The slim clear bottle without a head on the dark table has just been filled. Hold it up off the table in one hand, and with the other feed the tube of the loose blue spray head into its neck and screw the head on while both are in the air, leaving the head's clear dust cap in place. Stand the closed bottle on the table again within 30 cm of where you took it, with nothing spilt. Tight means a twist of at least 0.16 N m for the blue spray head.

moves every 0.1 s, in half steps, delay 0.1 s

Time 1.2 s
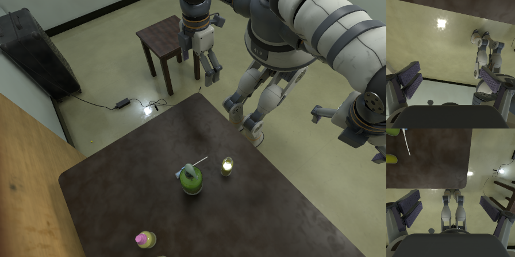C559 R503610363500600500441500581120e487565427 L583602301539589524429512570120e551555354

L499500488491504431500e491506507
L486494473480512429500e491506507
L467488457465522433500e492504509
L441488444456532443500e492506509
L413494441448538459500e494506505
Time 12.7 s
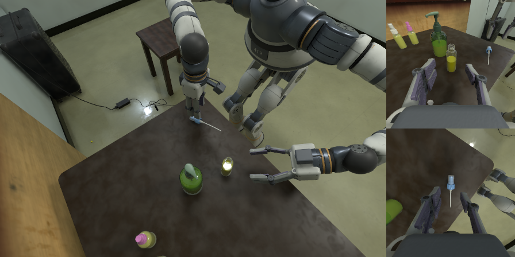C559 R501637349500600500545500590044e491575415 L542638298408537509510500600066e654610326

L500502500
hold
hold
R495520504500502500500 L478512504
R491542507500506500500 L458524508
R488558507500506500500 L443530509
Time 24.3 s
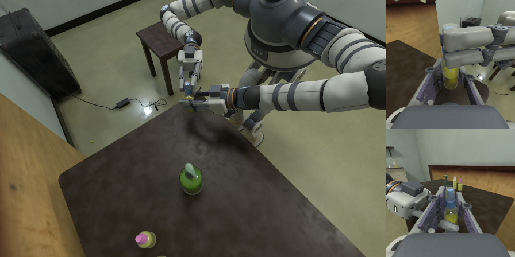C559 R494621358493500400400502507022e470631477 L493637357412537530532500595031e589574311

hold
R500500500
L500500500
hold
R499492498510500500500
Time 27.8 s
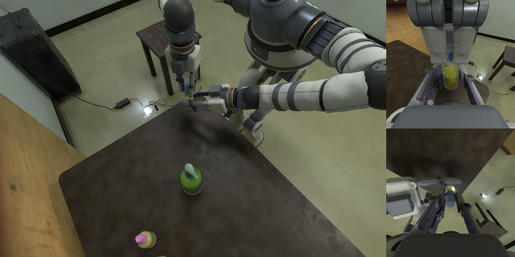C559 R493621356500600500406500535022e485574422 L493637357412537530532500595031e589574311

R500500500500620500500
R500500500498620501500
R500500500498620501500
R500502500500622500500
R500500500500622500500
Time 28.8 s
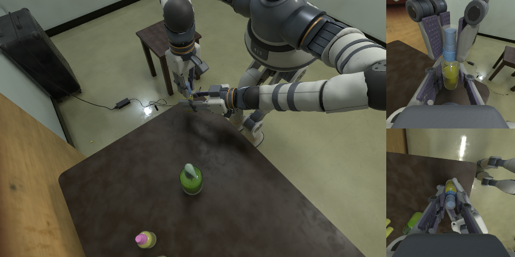C559 R494621356500600500580500560022e488567424 L493637357412537530532500595031e589574311

R500500500500622503500
R500500500500622503500
R500502500501622502500
R499500498501620502500
R500500500501620502500e509492498
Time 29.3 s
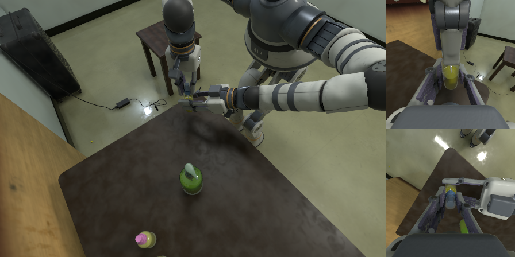C559 R494621356501600500592500461022e492562424 L493637357412537530532500595031e589574311

R500500500500620503500e501498502
R498502501500622500500
R498502501500622500500e500500500
R500500500501620502500e500502497
R500500500501620502500e499504498
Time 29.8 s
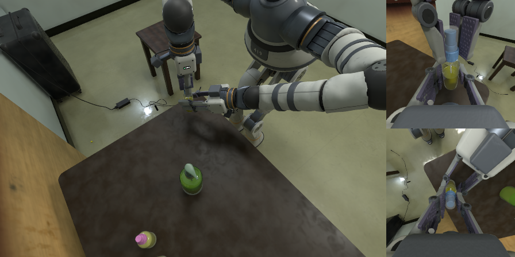C559 R493621356501600500513499401022e493561424 L493637357412538530532500595031e589574311

R500500500500618500500e499502498
R498502501500606500500e499502498
R500500500500586500500
R500500500500552500500
hold
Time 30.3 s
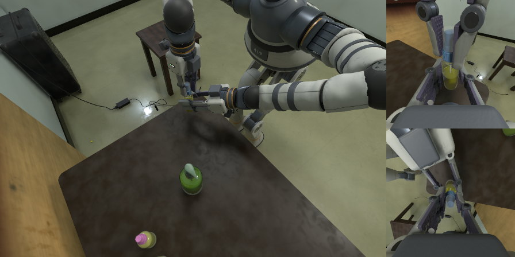C559 R493621356500600499429500429022e493561424 L493637357412538530532500595031e589574311

hold
hold
R500500500501500502514
hold
hold
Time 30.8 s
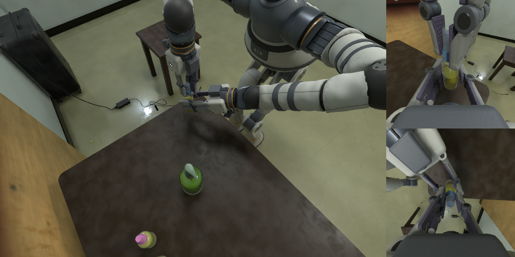C559 R494621356500600499423500436022e493561424 L493637357412537530532500595031e589574311

hold
hold
hold
R500500500500484500500
R500500500500456500500
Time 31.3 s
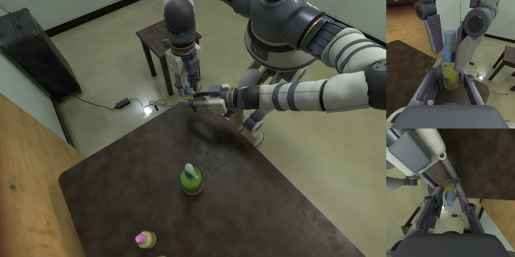C559 R493621356499600500423499436036e494561424 L493637357412538530532500595031e589574311

R500500500500424500500
R500500500500400500500
R500500500500388500500
R500500500500382500500
R500502500501382502500
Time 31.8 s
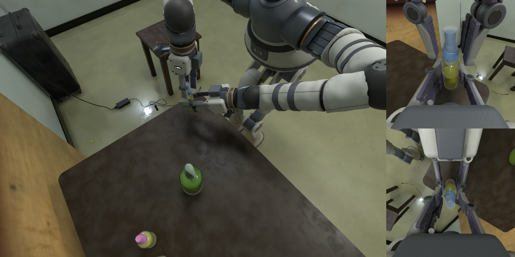C559 R493621356499600500468499405036e491564424 L493637357412538530532500595031e589574311

R500502500500382500500
R500500500500382500500
R500500500500382500500
R500500500498382501500
R500500500500382500500
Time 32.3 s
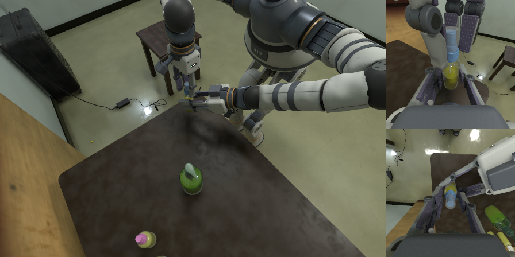C559 R493621356500600499570500429036e487568424 L493637357412538530532500595031e589574311

R500500500501382502500
R500500500501382502500
R502500499500382500500
R500500500500382500500
R500500500498382501500
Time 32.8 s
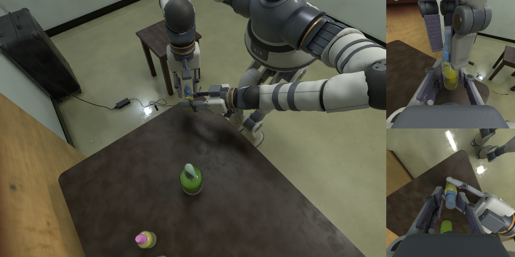C559 R494621356500600499598500522036e485573423 L493637357412538530532500595031e589574311

R500502500500380500500
R500500500500392500500
R500500500500406500500
R500500500500434500500
R500500500500466500500
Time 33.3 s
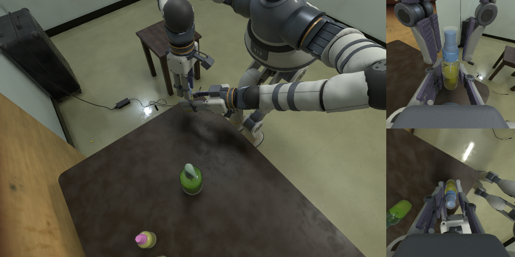C559 R494621356501600499540501592036e484576423 L493637357412538530532500595031e589574311

hold
hold
R500500500500500500476
hold
hold
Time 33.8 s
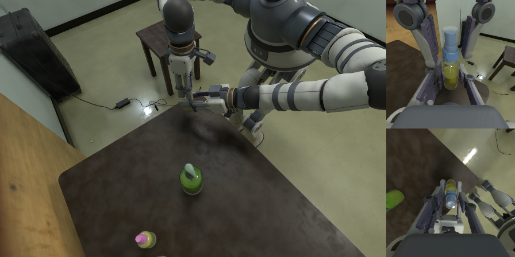C559 R494621356501600499525501597036e483576423 L493637357412538530532500595031e589574311

hold
hold
hold
R500500500500504500500
R500500500500526500500
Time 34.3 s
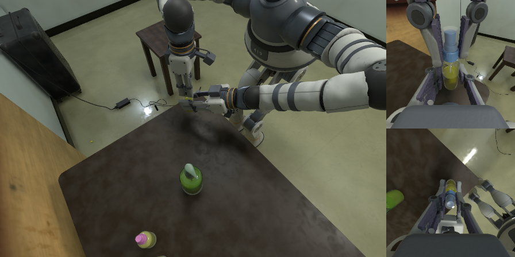C559 R494621356501600499525501597022e483576423 L493637357412538530532500595031e589574311

R500500500500554500500
R500500500500580500500
R500500500500596500500
R500500500502606499500
R500502500502608499500
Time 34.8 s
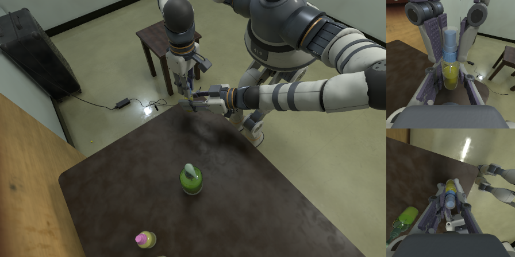C559 R494621356500600499568500573022e484575423 L493637357412538530532500595031e589574311

R499500498502608499500
R500500500502606499500
R500500500502608499500
R500500500502608499500
R500500500502608499500
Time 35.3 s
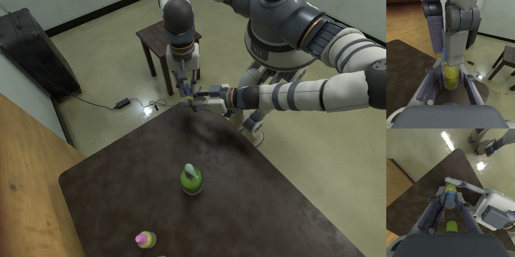C559 R493622356501600499600499491022e485572423 L493637357412538530532500595031e589574311

R500500500500608497500
R500500500499608498500
R500500500500606497500
R500500500502606499500
R500500500502606499500
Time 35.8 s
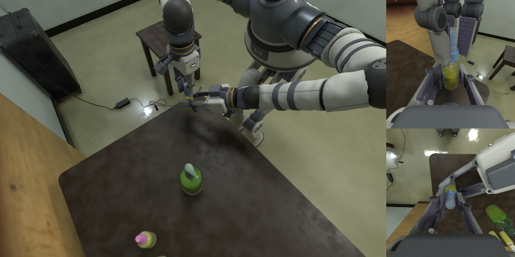C559 R493622356501600499553499415022e487568424 L493637357412538529532501595031e589573311

R500500500500608500500
R500500500499608498500
R500500500499608498500
R500500500499606498500
R502500499500594500500
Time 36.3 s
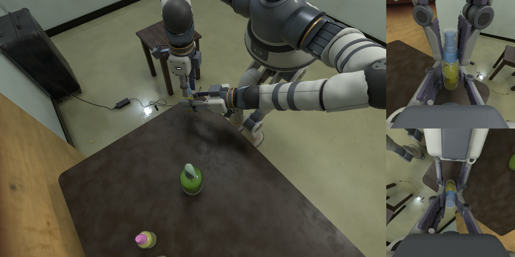C559 R493622356501600499465500406022e490564424 L493637357412538530532501595031e589574311

R502500499500578500500
R500500500500562500500
R497502500500550500500
R496502501500530500500
hold
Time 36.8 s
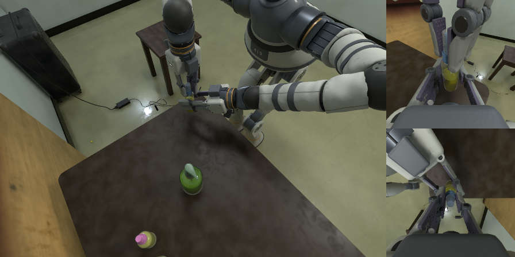C559 R494622356501600499417500445022e492561425 L493637357412538530533500594031e589574311

hold
hold
R499500498501502502528
hold
hold
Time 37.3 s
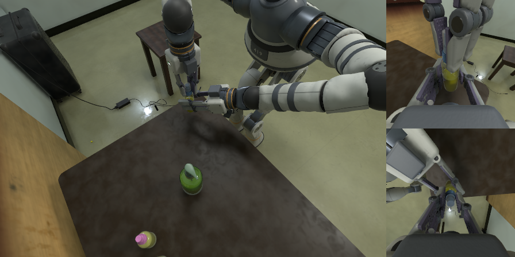C559 R494622356501600499414501449022e493561425 L493637357413538530533500594030e589574311

hold
hold
hold
R501484502
R501456502499498498500
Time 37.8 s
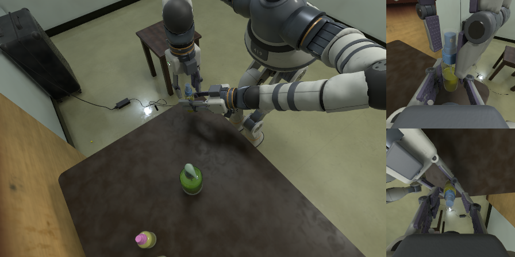C559 R494622356501600499413500450050e493561424 L493637357412537530532500595030e589574311

R505430509
R509416524
R513424546e496466544 L499504486
R517442568e481468563 L496508462500498500500
R518466572e476476567 L492516441
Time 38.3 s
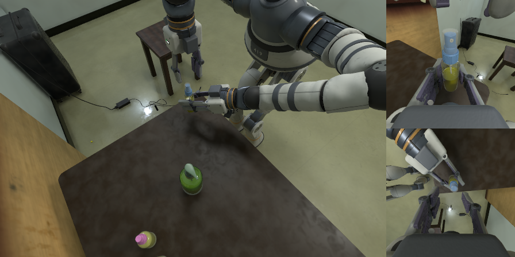C559 R495606361501600498414500449050e495555429 L493637356412537530532500595030e589574311

R515478562e476490554 L491526431
R511486540e480500533 L493534442500498500500
R505494519 L497544464
L500542487
L500534497
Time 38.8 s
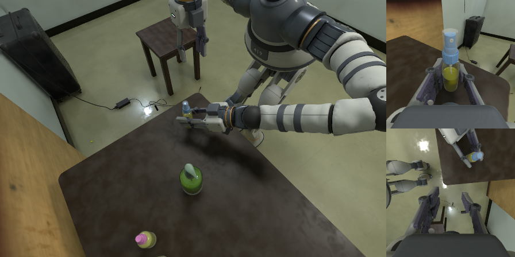C559 R498600373501600498414500449050e490552441 L491644343412538529531500595030e596587306

L500520500
hold
hold
hold
L500506500499500498537
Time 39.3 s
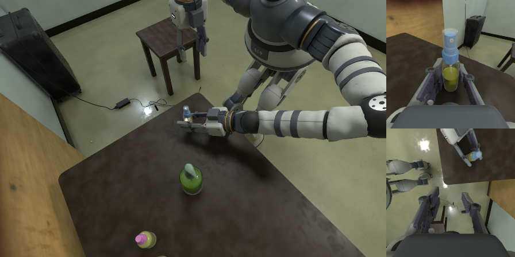C559 R499600373502600498414501449050e490552441 L491648343411537528531500595030e595591305

hold
hold
hold
L500504500
hold
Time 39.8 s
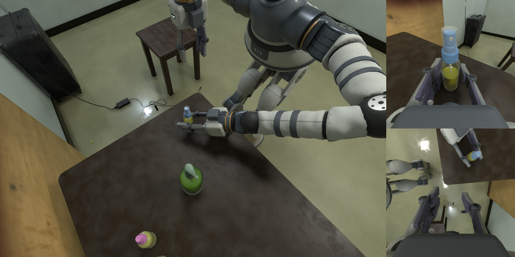C559 R498601373502600499414501449050e490552441 L491649343412537528531501595048e595591305

hold
hold
L512496496
L533488490501500502500
L559478482
